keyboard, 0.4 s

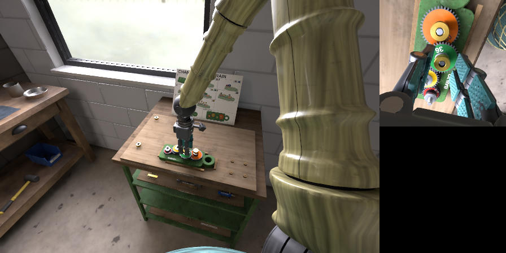R -19 576 537, 0 100 0, -31 0 -95, 35. Base. Head -29 40. Camera 675, 0 64 77, 100 0 0

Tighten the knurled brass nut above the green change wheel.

> r2 q40
